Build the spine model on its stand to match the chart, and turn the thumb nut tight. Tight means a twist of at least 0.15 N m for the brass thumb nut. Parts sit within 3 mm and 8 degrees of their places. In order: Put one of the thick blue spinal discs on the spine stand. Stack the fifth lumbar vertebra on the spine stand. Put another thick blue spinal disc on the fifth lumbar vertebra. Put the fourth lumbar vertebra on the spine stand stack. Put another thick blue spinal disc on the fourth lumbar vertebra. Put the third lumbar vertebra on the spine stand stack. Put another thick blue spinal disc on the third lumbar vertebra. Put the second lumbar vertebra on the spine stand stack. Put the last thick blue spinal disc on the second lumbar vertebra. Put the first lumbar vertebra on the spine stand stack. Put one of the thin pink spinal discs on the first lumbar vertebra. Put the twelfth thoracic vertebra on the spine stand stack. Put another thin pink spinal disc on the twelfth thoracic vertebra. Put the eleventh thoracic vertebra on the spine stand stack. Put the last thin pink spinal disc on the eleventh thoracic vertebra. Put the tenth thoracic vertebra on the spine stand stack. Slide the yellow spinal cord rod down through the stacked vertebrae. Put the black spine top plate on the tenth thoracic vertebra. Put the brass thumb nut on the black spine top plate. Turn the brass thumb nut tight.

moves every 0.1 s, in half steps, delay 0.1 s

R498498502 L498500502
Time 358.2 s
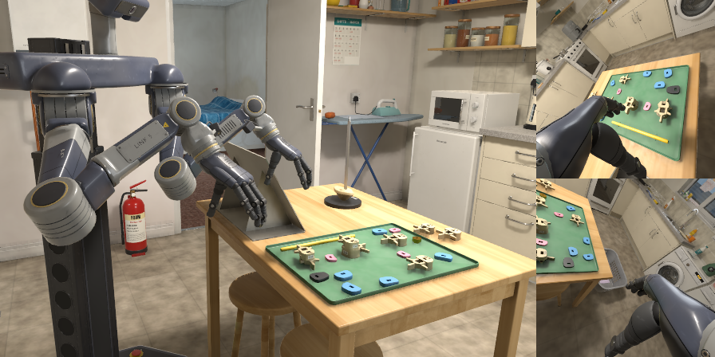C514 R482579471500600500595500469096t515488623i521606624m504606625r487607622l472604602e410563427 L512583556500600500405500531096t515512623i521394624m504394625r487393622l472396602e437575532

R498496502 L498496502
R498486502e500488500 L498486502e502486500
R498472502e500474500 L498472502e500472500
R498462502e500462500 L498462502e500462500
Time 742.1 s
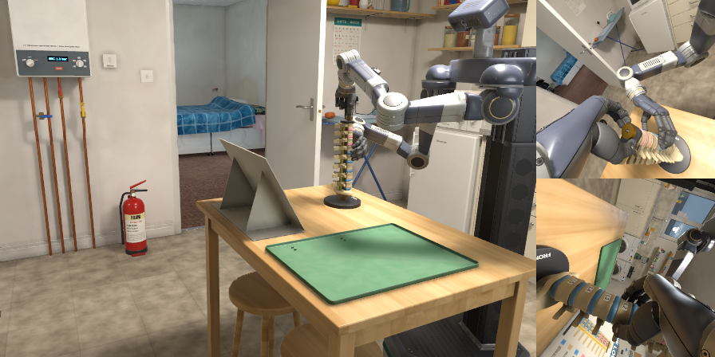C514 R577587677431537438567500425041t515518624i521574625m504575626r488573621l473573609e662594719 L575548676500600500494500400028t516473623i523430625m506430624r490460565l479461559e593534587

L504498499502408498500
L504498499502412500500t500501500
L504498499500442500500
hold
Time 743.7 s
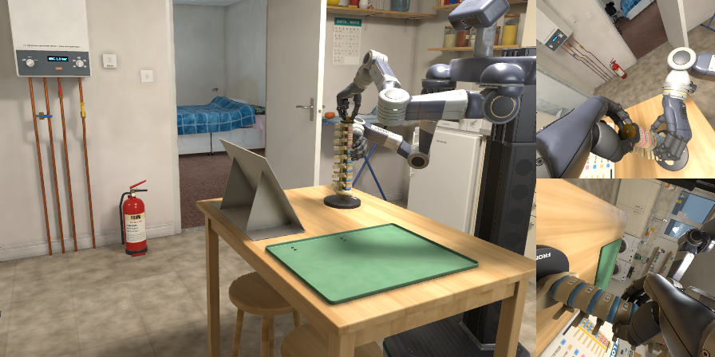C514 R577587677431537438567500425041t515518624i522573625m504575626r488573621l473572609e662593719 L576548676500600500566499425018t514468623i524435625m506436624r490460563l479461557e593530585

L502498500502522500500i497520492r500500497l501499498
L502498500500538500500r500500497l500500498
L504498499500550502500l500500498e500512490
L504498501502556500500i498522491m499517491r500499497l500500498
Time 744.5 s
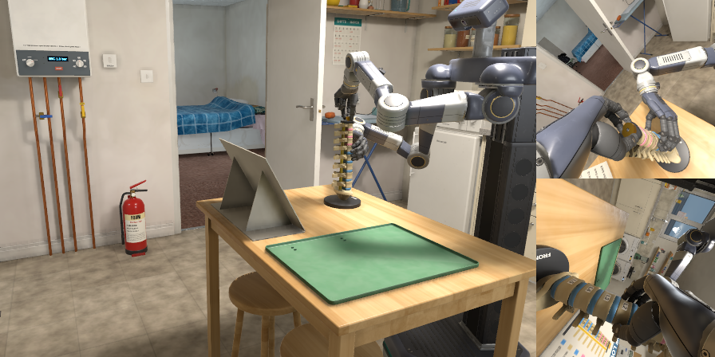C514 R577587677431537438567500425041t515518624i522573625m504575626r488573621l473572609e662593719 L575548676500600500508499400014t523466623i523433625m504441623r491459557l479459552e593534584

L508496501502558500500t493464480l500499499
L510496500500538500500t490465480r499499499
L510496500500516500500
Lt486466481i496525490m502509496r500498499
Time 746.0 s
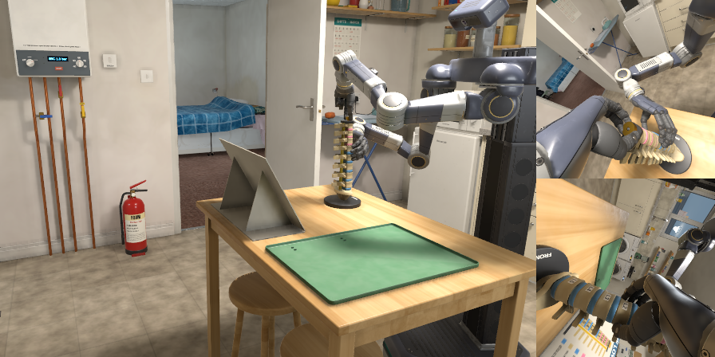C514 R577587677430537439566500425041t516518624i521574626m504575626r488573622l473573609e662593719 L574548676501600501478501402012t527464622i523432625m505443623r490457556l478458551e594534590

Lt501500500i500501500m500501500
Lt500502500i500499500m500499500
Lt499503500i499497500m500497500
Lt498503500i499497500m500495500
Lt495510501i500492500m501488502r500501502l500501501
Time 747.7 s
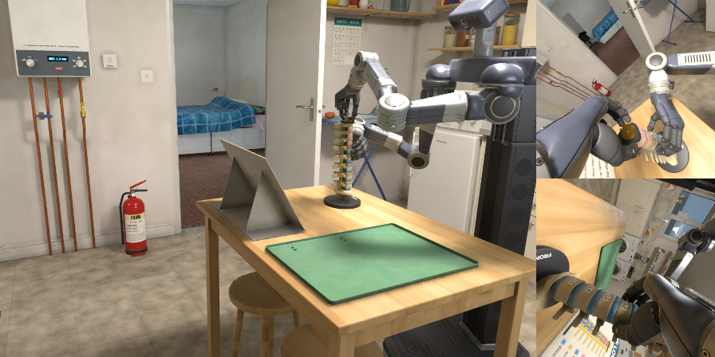C514 R577587677431537438567500425041t515518624i520573626m504574626r488573622l473572609e662594719 L576548676500600500546500411037t515479624i523427625m506427625r490459565l479460559e593533584

hold
hold
hold
Lt500492500i500508500m500508500
Lt500489500i500511500m500511500
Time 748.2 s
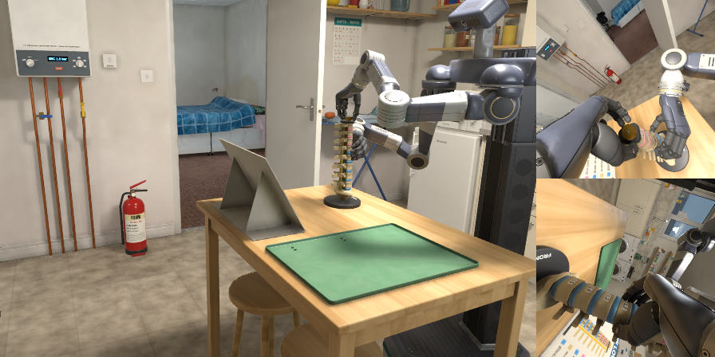C514 R577587677431537438567500425041t515518624i520573626m504574626r488573622l473572609e662594719 L576548676500600500558500419037t515479624i523427625m506427625r490460566l479460559e593531584

Lt500489500i500511500m500512500
Lt500497499i500502499m500501499
Lt502481493i499509496m500507496r500500498l500500498
L504500497t504464484i497517493m499514492r500500497
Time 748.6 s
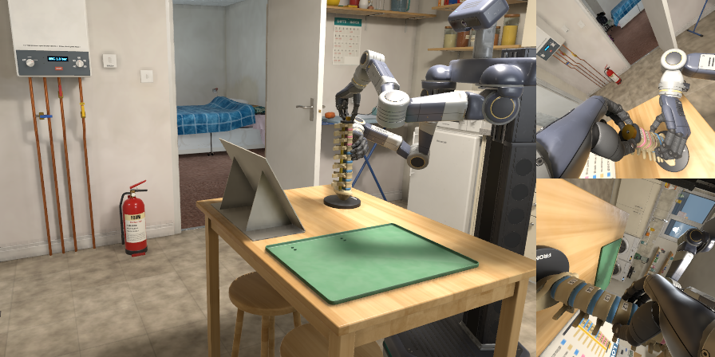C514 R577587677431537438567500425041t515518624i520573626m504574626r488573622l473572609e662594719 L576547676500600500558500418021t515472625i524435626m506436626r490460566l479460559e593531584

Lt506458478i497522491m499519490l500500497
Lt506460479m499518491r500500497
L504498499502506500500t507459478i497525491m499520491r500500497l501499498
L504498501500518500500l501499498
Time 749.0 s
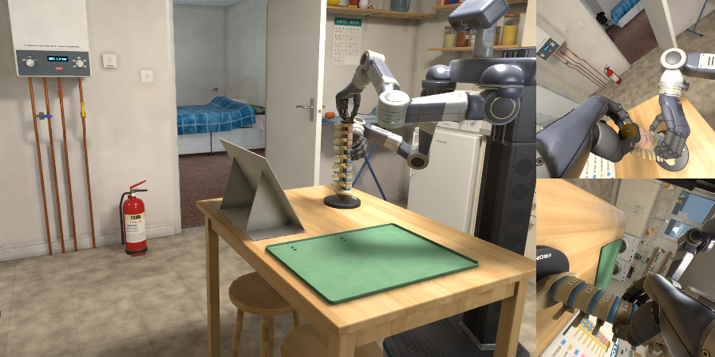C514 R577587677431537438567500425041t515518624i520573626m504574626r488573622l473572609e662594719 L576548676500600500558500418017t514468623i524435625m506437624r490460563l479460557e593532584

L504498501500528500500i495525490r500500497l501499498
L507498503500538500500m502515493l500500498
L509498503500544500500t503462481i494525490m503508496r500499497l500500498
L509498503502546500500t501465483i497525490m503506497l500500498
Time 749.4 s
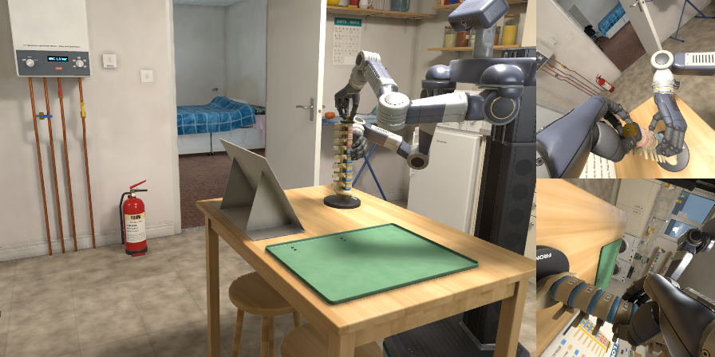C514 R577587677431537438567500425041t515518624i520573626m504574626r488573622l473572609e662594719 L575548675500600500541500409014t518468623i523434626m502444622r490460559l479459554e593533584

L509500503502546500500t498467484m502505497r500499498l500499498e501502506
L511500502500546500500t496470486i497522492m501503498
L513500502500546500500t494473488i498521493m501500500r499499499l500499499
L513500502500548500500t492474489i499521493m501499500r499499499
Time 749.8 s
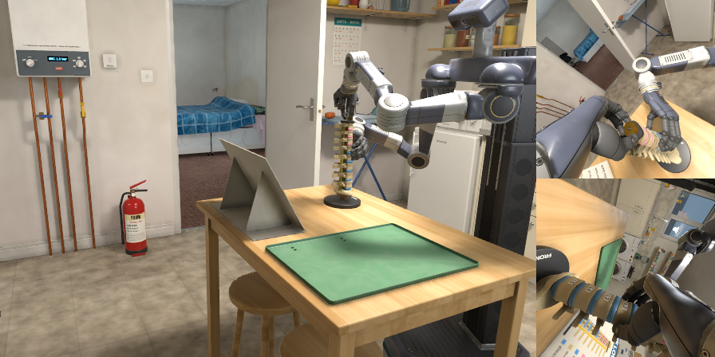C514 R578587678431537438567500425041t515518624i520574626m504574626r488573622l473572609e662593719 L574548676500600500510500401013t522467623i522432626m505446622r490459557l479459552e593534585

Rt499528493i500484496r500496499 L513500502500538500500t490475490i499523493m501498501
L512500500500520500500t489475489i498527491r500499499
L514500499t489473488i498527490m501498501
L514500499t488474488i498525492m501497501
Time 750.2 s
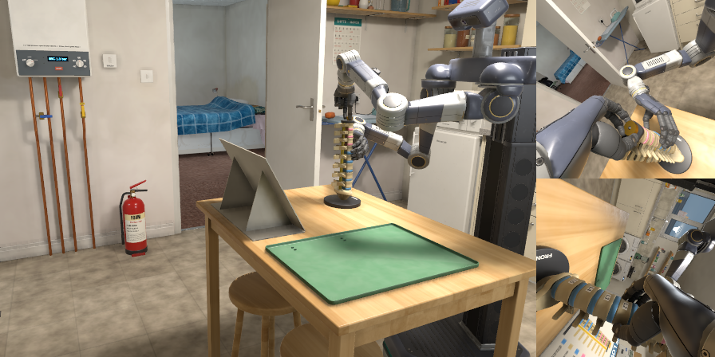C514 R578587678431537439566500425041t515518624i521574626m504575626r488573622l473573609e663593718 L574548676500600501488501401014t523467623i523430626m505446622r490458556l478458551e594534588

Lt500478491i499524491m501499501
L503498495500500500500t510479491i499520494m500508496
Lt512484494
L503498491t509490496i499514495m499512494
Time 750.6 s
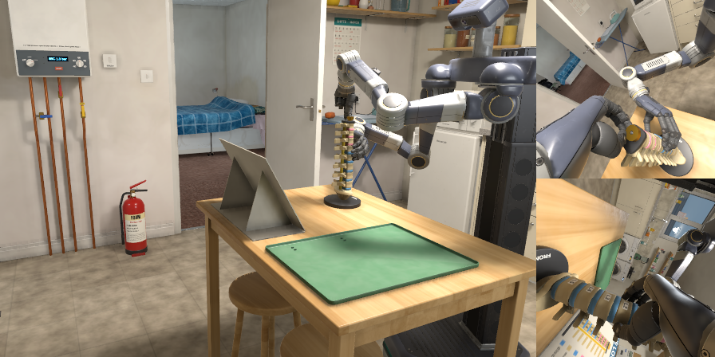C514 R578587677431537438567500426041t514519624i521574626m504576626r487575622l472574609e662593718 L575547677500600502487502401000t509450617i522441624m506442624r490457556l478458551e594534588

Lt508490496i499515495m499513494
Lt508489495i498516494
Lt507495498i499512496m499509496r500500501l500500501
Lt505511504i500499499m499498499r500501504l501501504
Lt505527506i501488500m499487501r500502508l501502506
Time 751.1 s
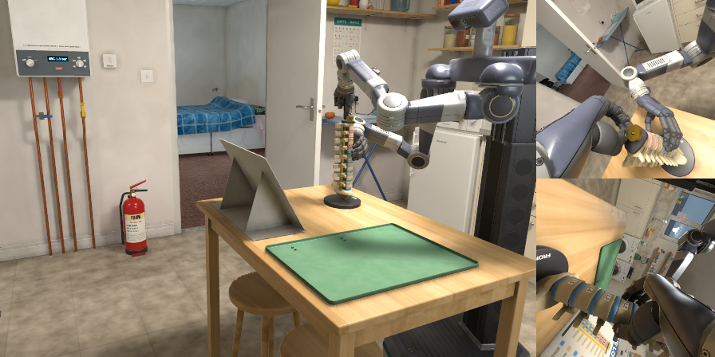C514 R578587677431537438567500426041t514519624i521574626m504576626r487575622l472574609e662593718 L574547677500600502488502401000t510449617i523442625m507442624r490457556l478458552e594534588

Rt501526494m500488496l500498500 Lt505531506i501486500m500485501r500501505l501502507
Lt506535507i501487501
Lt508535506i500494500m500495500r500500502l500501502
Lt510536506i500499500l500501501
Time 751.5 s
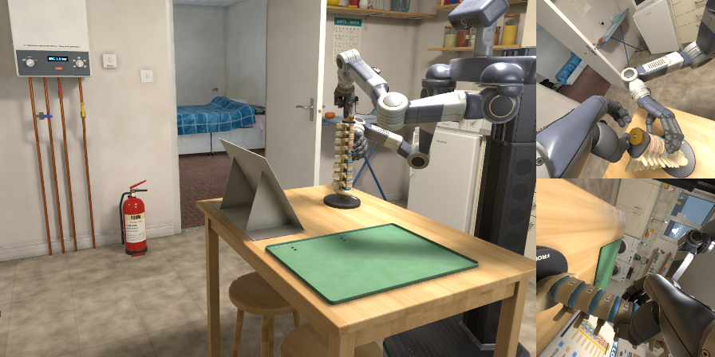C514 R578586676431537437567500426041t513520624i521575626m504576626r487576622l472575609e662593718 L574546677499600502487502401019t510461619i524427625m507427625r490459563l479460559e594534588

Lt511537504r500500502
Rt504525494i500482496m501487496l501497500 Lt512537503r500500502
Lt512536502
Rt504528492i500483496m500490498r500496499l500498500 L507508493498486498500t509522500r500501501
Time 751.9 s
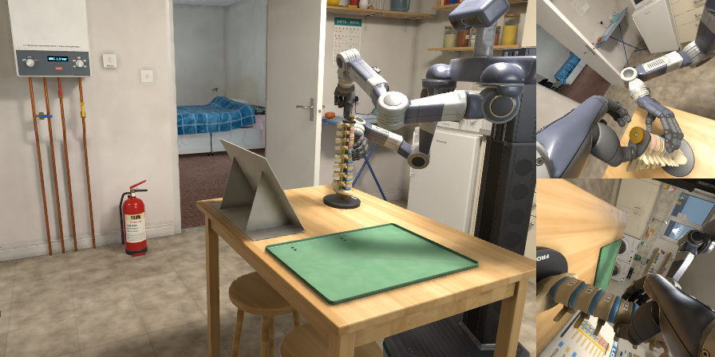C514 R577587677430537439566500425041t515518625i521573626m504574625r487573622l472574609e662593718 L574547676500600501487501401048t519490624i524427625m507427625r490459565l479461560e594533589

Rt501530491i500486496m500493498l500499500 L510500498498464498500t497489501
Rt501529492i499487497m500493499 L510498500500446500500t494480501
Rt501530491i499485496m500492498 L508500499500434500500t493481500
L504498497500428500500e497486486
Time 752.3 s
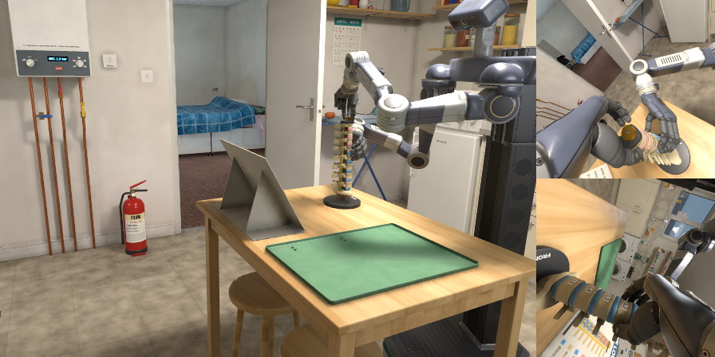C514 R577587677431537438567500425041t515519625i521574626m504575626r487574622l473573609e662593719 L575548676500600500518500402044t518486625i524427625m507427625r490460566l479461560e593535585

L502498498500428500500
Rt500529492 L504498499500450500500t499498500
L504498499500480500500
hold
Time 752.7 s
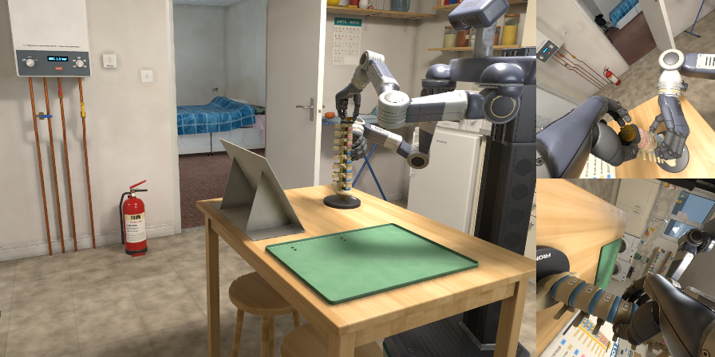C514 R577587677431537438567500425041t515519624i521574625m504575626r487574622l473573609e662593719 L576548676500600500557500418038t515480624i524427625m507427625r490460566l479461560e593532584

L504498497
Rt499524493i500487497m500493498r501498500 Lt500498500i500501500m500501500
Rt498521495i500489498l501499500 Lt500490500i500509500m500510500
L501498496t500488500i500511500m500512500
Rm500494499 Lt500491500m500509500
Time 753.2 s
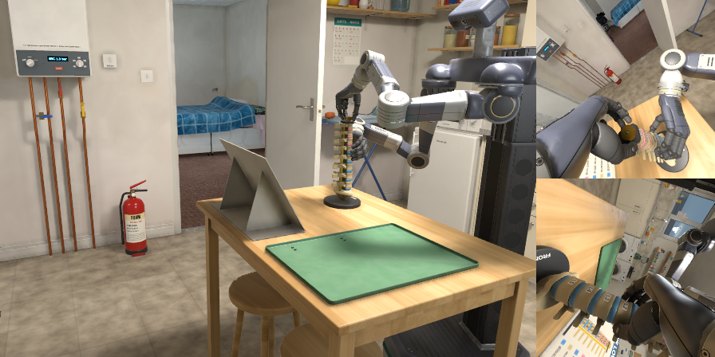C514 R577587677431537438567500425041t514518624i521574625m504575626r487574622l473573609e662593719 L576548676500600500558500418028t515474625i524432625m507432625r490460566l479461560e593532584

Lt501487496i499506498m499505497r500500499l500499499
Lt503470487i497513495m499513493r500500497l501499498
Lt506456476i496521491m499520489l501500497
L502498498500508500500r500500497l501500497
L502498500500518500500t505457477i497524491m499521490r500500497
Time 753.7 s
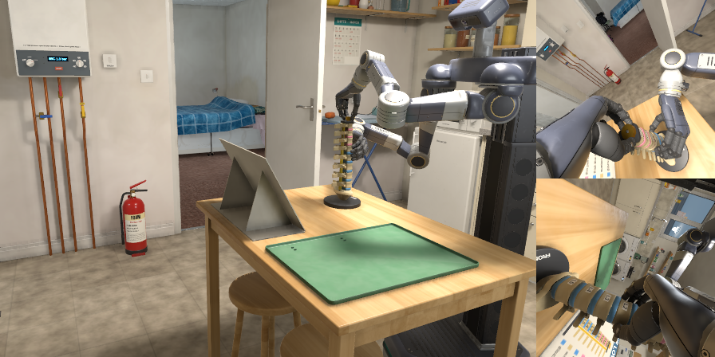C514 R577587677431537438567500425042t514518624i521574626m504575626r487574622l473573609e662593719 L576548676501600500558500418018t516469624i524435625m506436624r490460564l479461558e593532584

Rt497521495 L504498499502530500500r500500497l501500498
Rt497522495 L504498499502540500500i496523491r500500497l500500498
Rt497525493i500487497m501492498 L506498501500544502500t503460478i494521491m498519491r500500497l500500498e500502500
Rt497528492i500485497 L506498499500544502500t503463481i494519492m498517492l500500498
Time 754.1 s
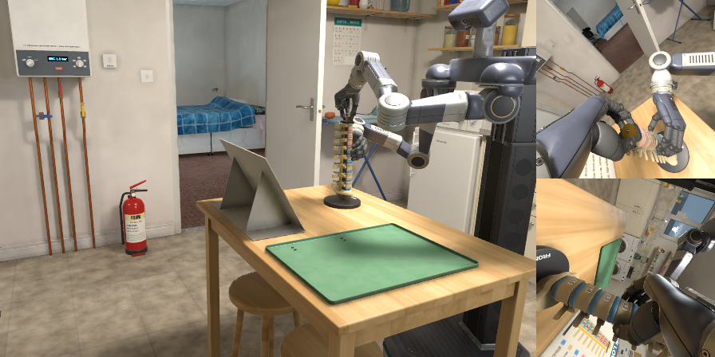C514 R577587677431537438567500425042t514518624i521574626m504575626r487574622l473573609e662593719 L575548675501600500539500408017t516468624i527437625m507437624r490460560l479461555e593534583

Rt498529492m501491498r501497499 L506498499500544500500t503465483i495517493m498516493r500499498l500499498
L504498499500544500500t503467485
L506498499500544500500t502467485m500515493
Rr500498500 L506498497500542500500t500466484i497520493r499499499l500499499
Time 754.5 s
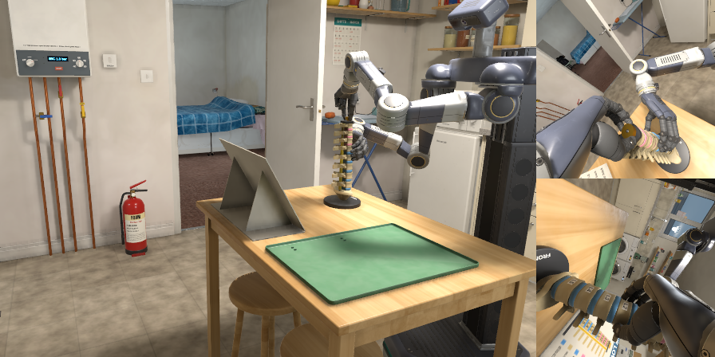C514 R577587677431537438567499425041t514519624i522574626m505575626r488574622l473574609e662593719 L575548676500600500507500400017t518468624i524435625m504438624r490460558l479460552e593534585

L506498499500530500500t498465483i498521492m501514493
L506498497500514500500t497463482i498522492m501515493l500499499
Lt496462481r500499499l500499499
Lt495463481
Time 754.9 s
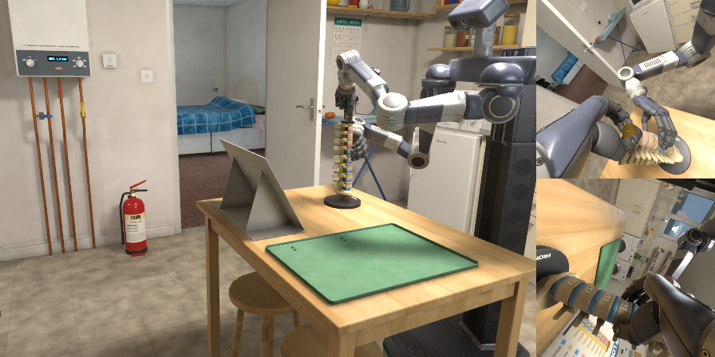C514 R577587677431537438566499425041t514519624i522574626m505575626r488575622l473574609e662593719 L575548676500600500486500401017t521468624i524435625m505438624r490459557l478459552e594534588

Rt497529491i499484496r501497499 Lt498467485i497519493m500514494
Lt497484495i498509498m500507498
Lt500501500i500499500m499500500r500501501
Rt496528492 Lt500502500i500498500m499498500
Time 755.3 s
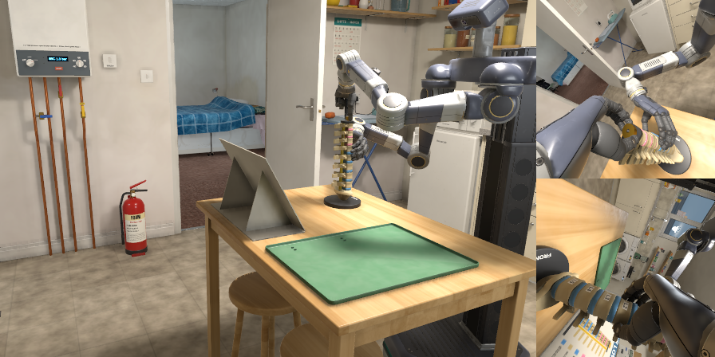C514 R577587677431537438566499425041t514519624i521574626m505576626r488575622l473574609e662593719 L575548676500600500485500401018t522469624i524435626m506437625r490458556l478458551e594534588

Lt500503500i500497500m500497500
Lt500503500i500496500m500496500
Lt497509500i500493500m501492500r500500502l500501501
Lt496508500i500496500m501491500r500501506l501503503
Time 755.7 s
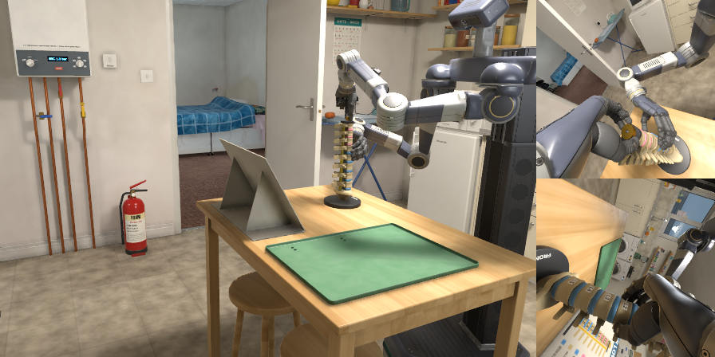C514 R577587677431537438566499425041t514519624i521574626m505576626r488575622l473574609e662593719 L576548676500600500485500401026t522473624i524431626m506433625r490459557l478458551e594534588

Lt495505500m501495500l500502504
Lt496502500m500499500r500500503l501502504
Lr500500502l501500505
L502498498500484500500r500500502l501500504
